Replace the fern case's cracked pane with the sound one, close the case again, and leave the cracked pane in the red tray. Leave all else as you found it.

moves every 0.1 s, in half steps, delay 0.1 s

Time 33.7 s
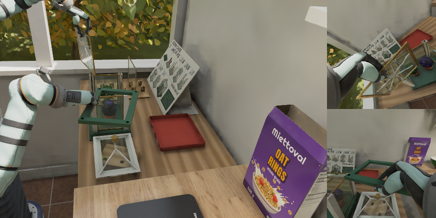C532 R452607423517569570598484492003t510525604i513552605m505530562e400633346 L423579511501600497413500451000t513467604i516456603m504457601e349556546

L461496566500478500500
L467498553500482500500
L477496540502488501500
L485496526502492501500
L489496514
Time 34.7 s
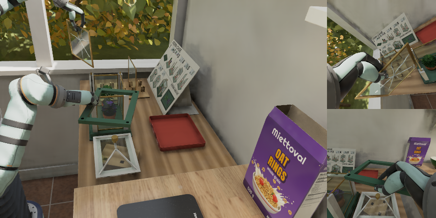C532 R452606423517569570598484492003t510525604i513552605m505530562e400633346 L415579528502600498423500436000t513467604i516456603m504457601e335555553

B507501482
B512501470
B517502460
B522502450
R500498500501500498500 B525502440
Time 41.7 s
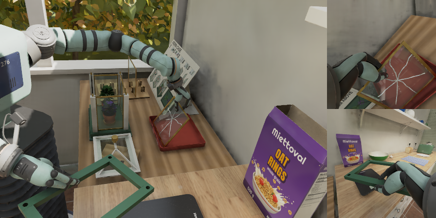C532 R460606343558569543570484430003t510525604i513552605m505530562e370633318 L531644481479597492405477480000t513466604i516454604m504454603e455586522

hold
hold
L500504500502494498500t500492497i500508497m500507496
L506510502502490498500t500497499i500503499m500502499
L510512502502494500500t500501500i500499500m500499500
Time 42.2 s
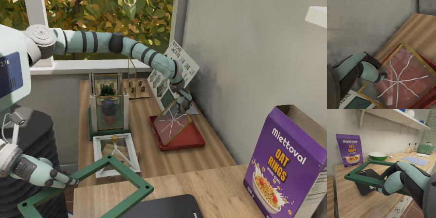C532 R460606343559569543570484430003t510525604i513552605m505530562e370633318 L533646481479597492405478477000t513467604i516453604m504454603e457588520

L510516502500498502500t500501500i500499500
L512520504t500502500i500499499m500499499
L512524506t500503500i500499499m500499499
L510528504500500500500t500508500i500495500m500495500
L510528504500500502500t500516500i500487501m500488501
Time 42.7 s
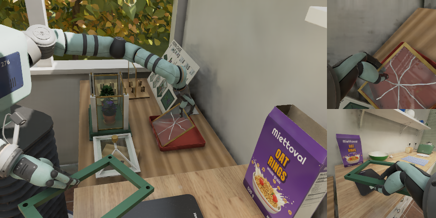C532 R460606343558569543570484430003t510525604i513552605m505530562e370633318 L537653482477597491406476475007t513469604i516449604m504450603e459591516

L508530504500500504500t500523500i501479501m499481501
L506530502t500515500i502479499
L504530502500500500500t500507500i502484498m499491500
L502528502i501494499m500497500
L502526502500500500500i500505501
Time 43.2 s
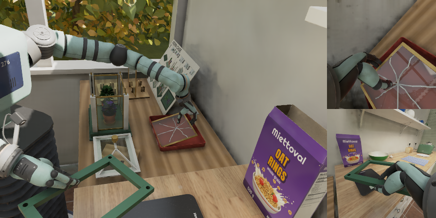C532 R460606343558569543570484430003t510525604i513552605m505530562e370633318 L539663483475596491407473475049t513489604i518425604m503431605e460597509

L504526502498500502500t500499500i500509501
L504520502i500508501
L502512500i500505500
L506502502i500504500m500502500
L510494504m500503500
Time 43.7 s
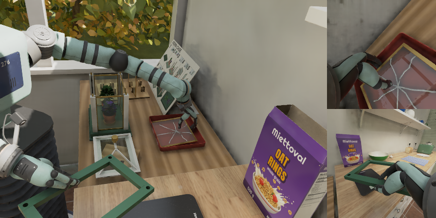C532 R460606343558569543570484430003t510525604i513552605m505530562e370633318 L541669483473596490407471475044t513488604i518432605m504431605e461601503

L510482504i499503500
L512470504i500501500
L510460504i500499500
L504446502
L494426500
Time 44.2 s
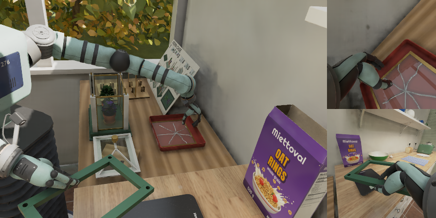C532 R460606343558569543570484430003t510525604i513552605m505530562e370633318 L545662484473596490407472475042t513488604i518434605m504433605e463599498

L486408499
L482398499e497448538
L480392497
L482390497
L488390496
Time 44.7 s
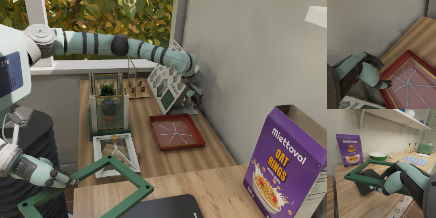C532 R460606343558569543570484430003t510525604i513552605m505530562e370633318 L542637484474596490407473475042t513488604i518433605m504433605e462587509

L498394500
L506404504
L514428505
L518456507
L510478506
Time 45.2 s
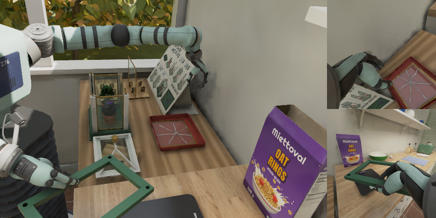C532 R460606343558569543570484430003t510525604i513552605m505530562e370633318 L544613485474596490407472475042t513488604i518433605m504433605e463575507

hold
hold
hold
hold
hold
hold
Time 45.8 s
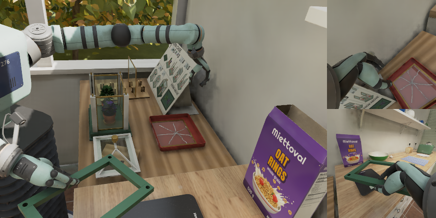C532 R460606343558569543570484430003t510525604i513552605m505530562e370633318 L545612485474596490407472475042t513488604i518433605m504433605e464574504

hold
B497499504
B489497517
B477495533
B467492547
B460489558
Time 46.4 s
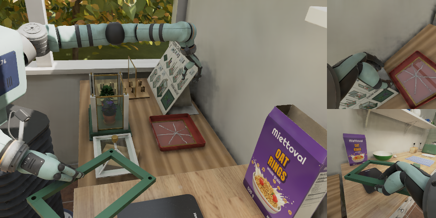C532 R460607351555569547575484436003t510525604i513552605m505530562e371633319 L535613498474596489409471469042t513488604i518433605m504433605e454574510

L486492499 B456488563
B457488561
B462490555
B470492545
B480495529
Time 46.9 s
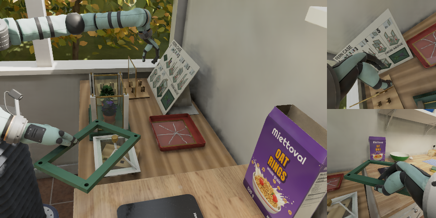C532 R450606376544569558587483454003t510525604i513552605m505530562e373633325 L490611536478596483418472449042t513488604i518433605m504433605e411574529

B491498512
hold
hold
hold
hold
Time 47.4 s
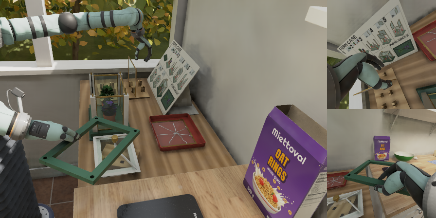C532 R450607380541569559589484457003t510525604i513552605m505530562e373633327 L484612541478596482420472446042t513488604i518433605m504433605e401574532

hold
hold
L496498499
hold
hold
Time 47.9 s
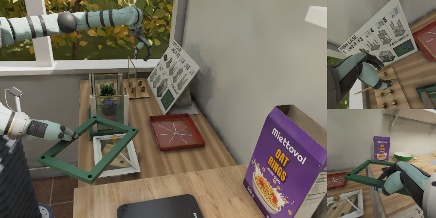C532 R449606380541569559589484457003t510525604i513552605m505530562e373633326 L484612541478596482420472446042t513488604i518433605m504433605e401574533

L489494515497502495500t500497500i500503500m500502500
L479492535495506490500i500501500m500500501
L470492558493508483500t501492500i500505500m500502500
L463492574490510478500t500500501i500500501m500501500
L460490584489512476500t500495500i500504500m500503500
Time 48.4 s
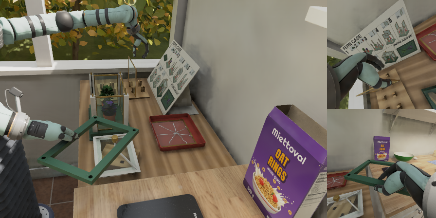C532 R449606379541569559589484457003t510525604i513552605m505530562e373633326 L480611551487597479415478452036t513483604i518436605m504435605e394575540

L459490588487512475500t500501500i500501500
L459490588487512475500
L459492586487512475500
L463504579489512476500t500501500
L467520567490510478500
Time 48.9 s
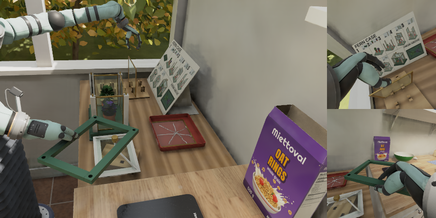C532 R449606380541569559589484457003t510525604i513552605m505530562e373633326 L470609575506594467407494464034t513484604i518438605m504437605e379579553

L481538534494506486500
L496552499498504493500
L500546485
L500532485
L499516489
